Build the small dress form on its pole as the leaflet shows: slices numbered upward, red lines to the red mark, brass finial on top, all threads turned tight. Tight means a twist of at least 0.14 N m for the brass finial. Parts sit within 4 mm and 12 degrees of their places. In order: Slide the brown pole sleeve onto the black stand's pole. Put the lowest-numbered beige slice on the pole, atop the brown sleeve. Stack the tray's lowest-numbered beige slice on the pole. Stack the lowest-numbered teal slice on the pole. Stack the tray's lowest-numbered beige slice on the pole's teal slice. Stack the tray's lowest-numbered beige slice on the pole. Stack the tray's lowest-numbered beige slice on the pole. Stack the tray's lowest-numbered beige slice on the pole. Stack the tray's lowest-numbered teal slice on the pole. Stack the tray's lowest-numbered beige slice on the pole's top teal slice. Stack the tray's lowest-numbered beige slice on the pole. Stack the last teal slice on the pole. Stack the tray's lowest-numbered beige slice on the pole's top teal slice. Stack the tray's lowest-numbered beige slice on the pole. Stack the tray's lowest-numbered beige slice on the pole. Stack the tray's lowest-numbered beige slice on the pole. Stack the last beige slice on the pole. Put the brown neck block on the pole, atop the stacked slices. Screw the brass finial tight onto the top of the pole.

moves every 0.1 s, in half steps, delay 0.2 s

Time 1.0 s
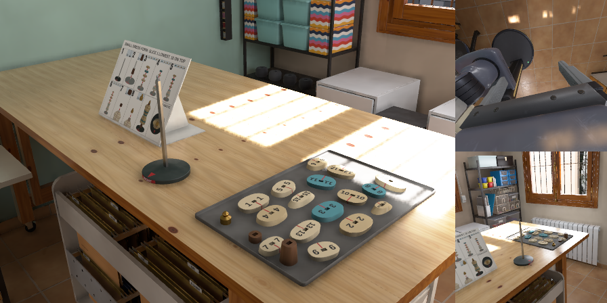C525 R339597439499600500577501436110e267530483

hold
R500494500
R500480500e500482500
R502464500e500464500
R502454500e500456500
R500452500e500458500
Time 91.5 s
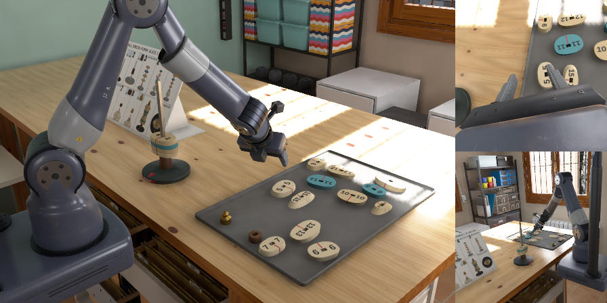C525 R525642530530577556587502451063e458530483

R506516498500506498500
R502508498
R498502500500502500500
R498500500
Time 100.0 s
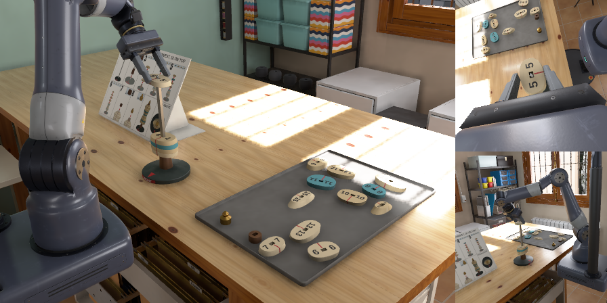C525 R449590559546576454430500429052e412521505

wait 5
R500500496
R500504496
R500508496
R502510496
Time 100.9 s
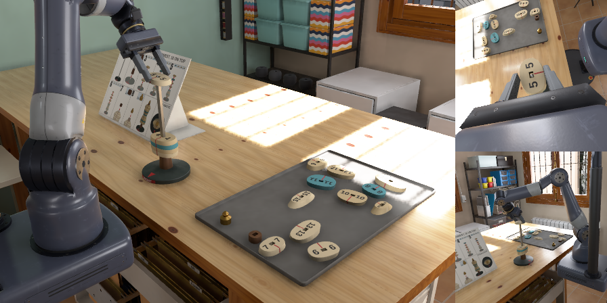C525 R449590559546576455430500429052e412521504

hold
R502500496498500500500
hold
hold
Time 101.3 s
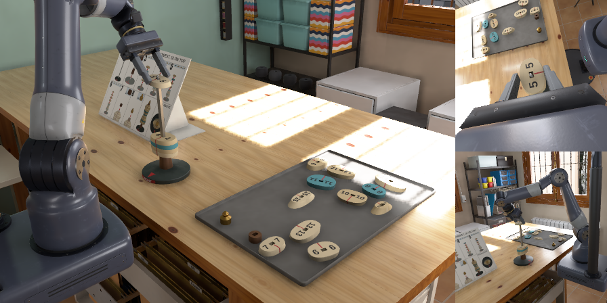C525 R449591559546576454430499429052e412521505

R502516496
R502544496
R502572496
R502592498
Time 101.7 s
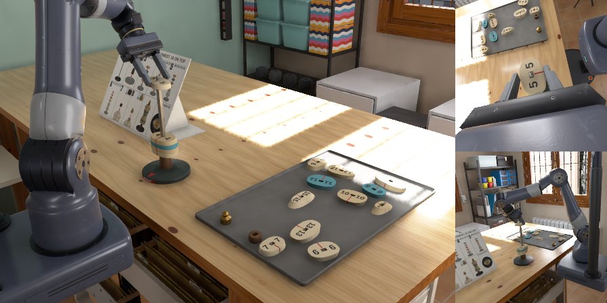C525 R449595559546576454430499429052e412522506

R502604496
R502608496
R502594496
R502572496
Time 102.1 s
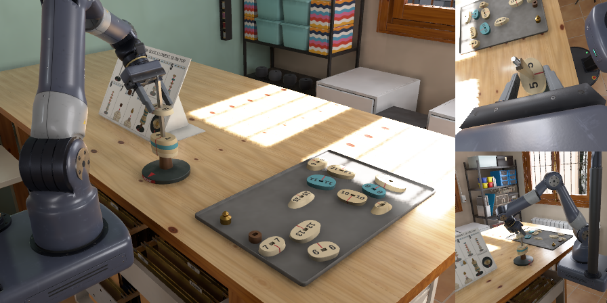C525 R449620559546576454430499429052e413527515

R502550496
R502530496
R502516496
R502508496
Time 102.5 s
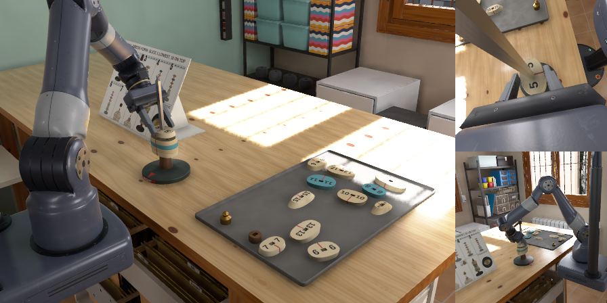C525 R449629559546576454430499429052e414530520

R502504496
hold
hold
R500498498
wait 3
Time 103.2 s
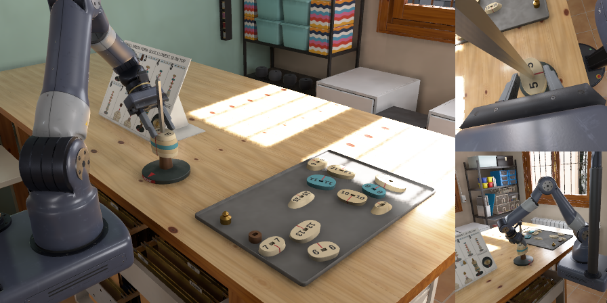C525 R449630559546576454430499429052e414531521

R500500498502500500515
hold
R502498498500500500500
R502498498
hold
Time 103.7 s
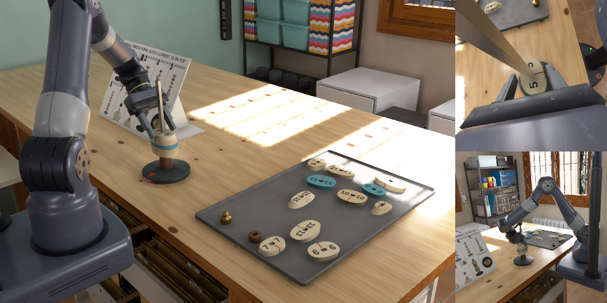C525 R449630559546576454430499429067e414531521

R496492498
R492484502
R486476512
R477472523
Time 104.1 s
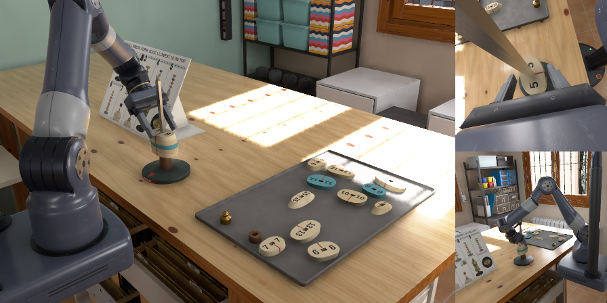C525 R449629559546576454430499429067e414530520

R481466541
R494460560500498500460
R534464571500496500460
R576474573500492502460
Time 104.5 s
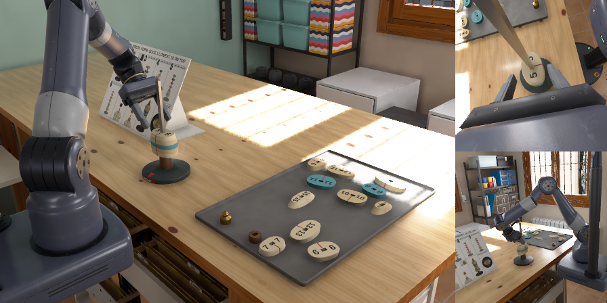C525 R445621569546576454430499428065e412532523

R606486556502482502467
R621496532502470502500
R628502512504464502500
R628508498504460502500
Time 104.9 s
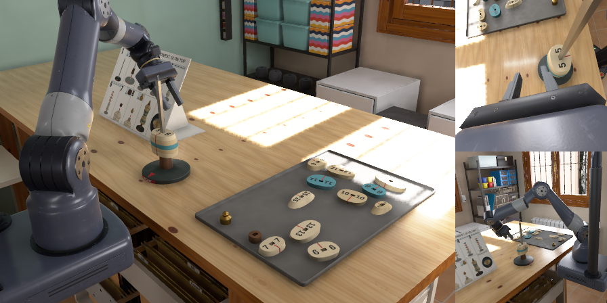C525 R465618582550577461440498420028e420537528

R628512488504456504500
R627514480504454504500
R625516474502452504500
R621518470502452504500
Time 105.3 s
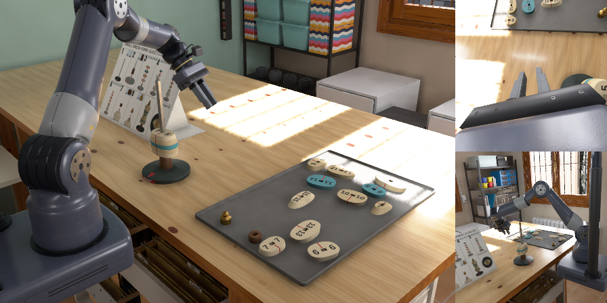C525 R490620581556580477464498407022e431535522

R619520468502452504500
R619524466502450504500
R617526468502450506500
R617528470500452506500
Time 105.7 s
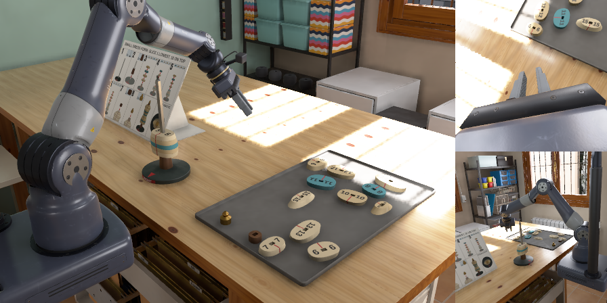C525 R519625575557582501504498400022e442535515

R615530474500456504500
R613534478500458504500
R613540482500460502500
R610548488500462502500
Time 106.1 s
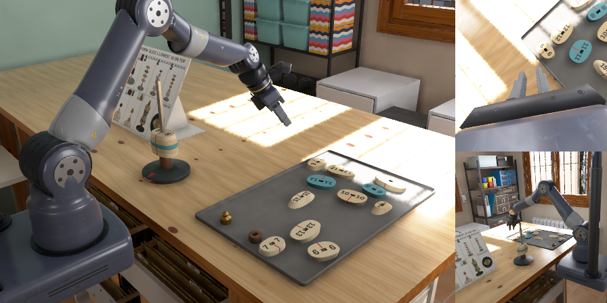C525 R544632570549585518536499407022e458542511

R588550497500470502500
R566548500500478502500
R540540503500486500500
R518530503502492500500
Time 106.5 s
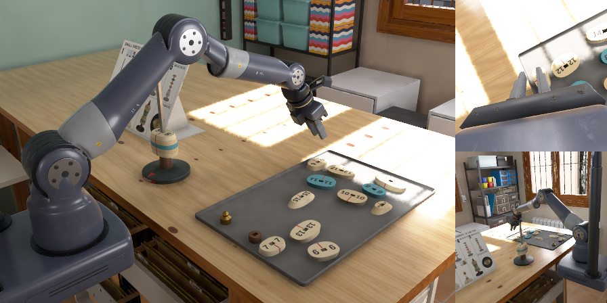C525 R565643569542586528557500418022e474559510

R506518500502496500500
R502510498500498500500
hold
hold
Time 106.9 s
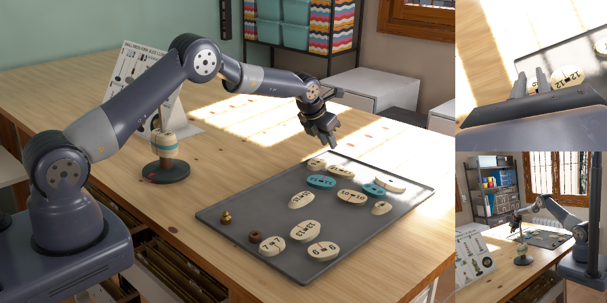C525 R567648569540586530560500420022e477564510

hold
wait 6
R496498500
hold
hold
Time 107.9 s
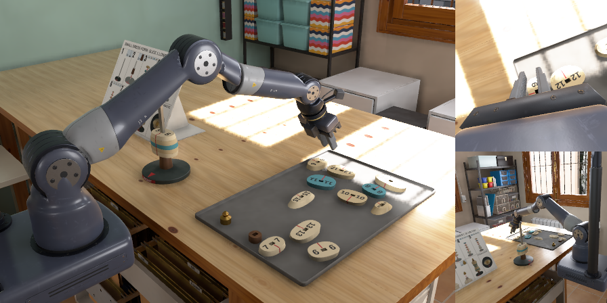C525 R567649569540587530560500420022e477564510

hold
R496514502500492498500
R494528504500484498500
R494534502500488500500
R498532500
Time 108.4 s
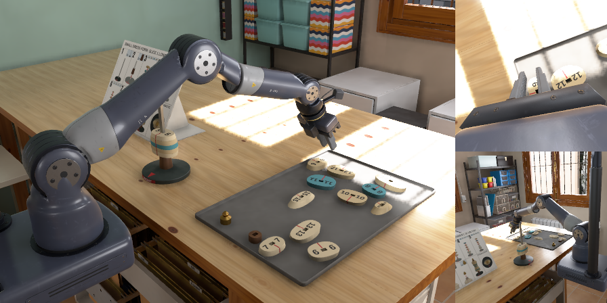C525 R566651570539586532564499423022e478566511

R498524500
R498512498
hold
R496500496
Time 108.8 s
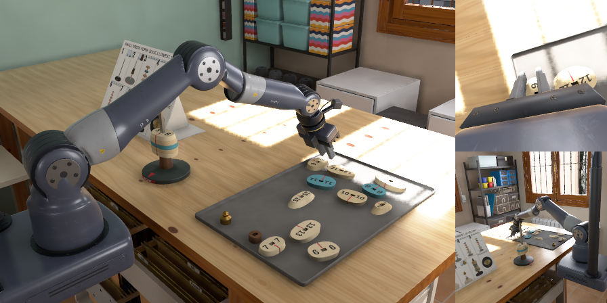C525 R566657570538586533566500425022e479568511

R492498492
R488498488
R485498483
R479500479
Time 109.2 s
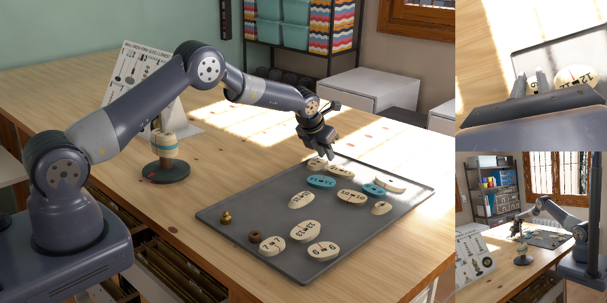C525 R565657569538586533566500425022e478566510

R475502473
R471504469
R467502465
R465500463500500500497
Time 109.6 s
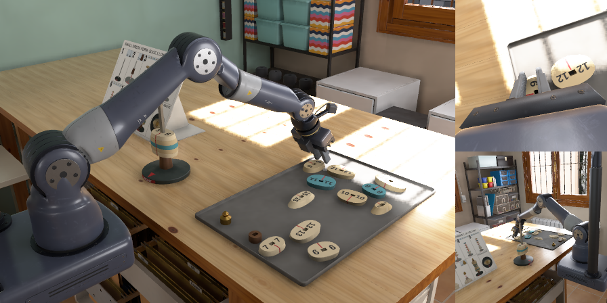C525 R560658564538586533566500425023e476560508

R463498459
R461498455
R458500453
R457500455
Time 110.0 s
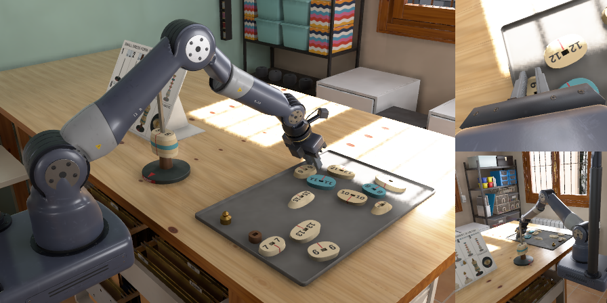C525 R553658556538586533566500425020e473552504

R459498457
R465498463500500502503
R475498473
R485500481500500500500
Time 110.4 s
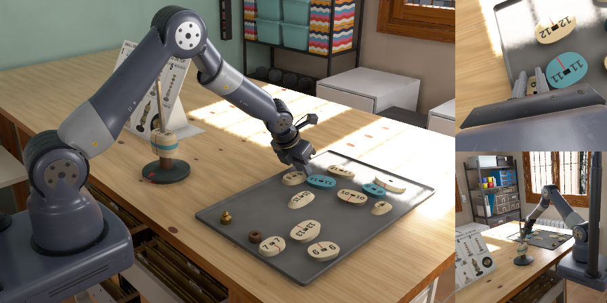C525 R544658547538586533566500425020e469545499

hold
hold
R498498498
hold
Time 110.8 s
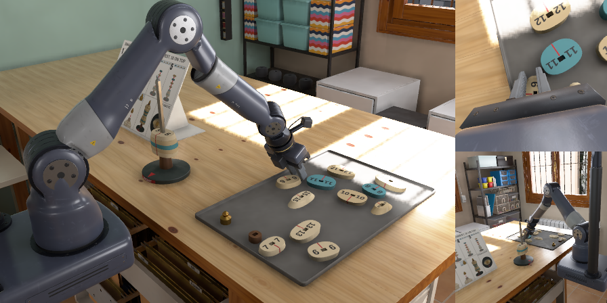C525 R541658544538586534566500425023e468544498

R498496498
R498488500
R498474500
R500460498
R498452496
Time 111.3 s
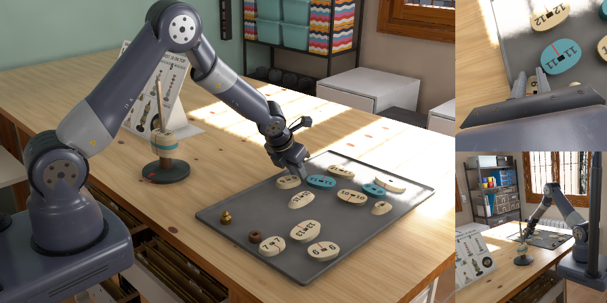C525 R541656544538586533566500425023e467543498

R490466492504500496500
R482484487506500492539
R479494481508500490500
R477494479510500490500
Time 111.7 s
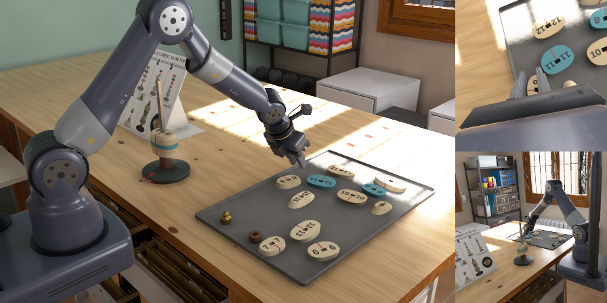C525 R540649543540585535566500425023e463538495

R481496483508500490500
R484498485506500492500
R488498488504500494500
R490498492
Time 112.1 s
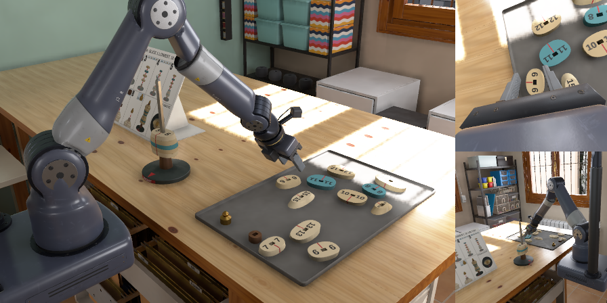C525 R535648539546579540566500425062e461535492

R494500494502500498500
hold
R498498498
hold
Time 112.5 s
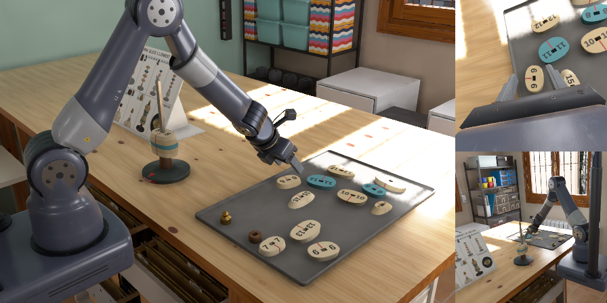C525 R534648537547578542566500425062e460534492

hold
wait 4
R500500498500502500500
R500500498498504502524
R498498500496506504500
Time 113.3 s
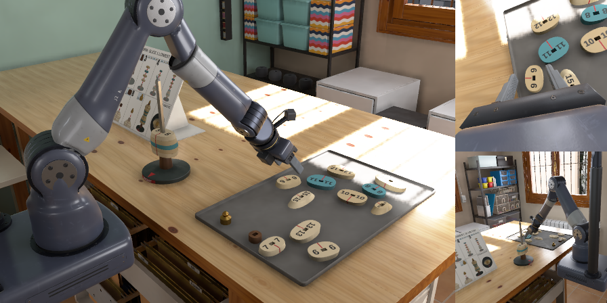C525 R534648538547578542566500425062e460534492

R498498500496508506500
R498500500496510508500
R500500500496512508500
R500500500494518510500
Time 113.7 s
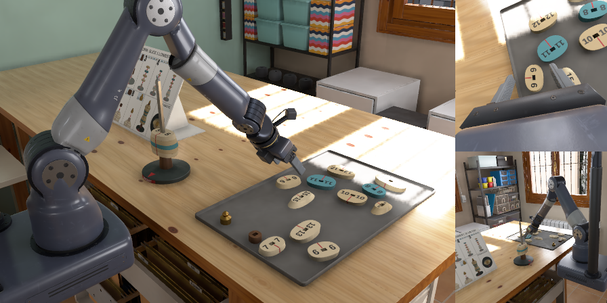C525 R534648538546581536561500421086e459534493

R500500498492522510500
R500500496492526512500
R502498496491530516500
R502500494491546522500
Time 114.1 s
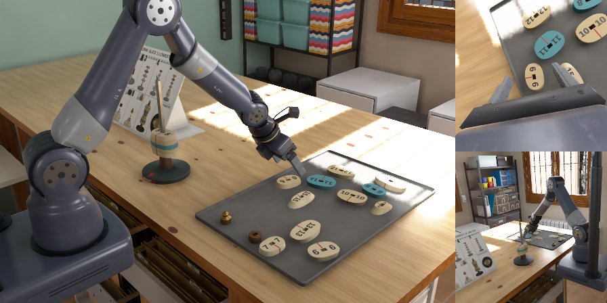C525 R534648538545586524548500412086e458534496

R502500494493564524500
R502500494495576520500
R500500492500584514500
R498500492500586502500
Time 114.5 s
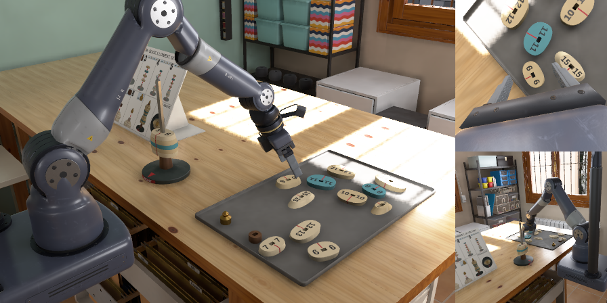C525 R535648537537593505513500401086e460538501

R496498494496582492500
R496498496491582482500
R494496496483580473500
R494496498477568473500
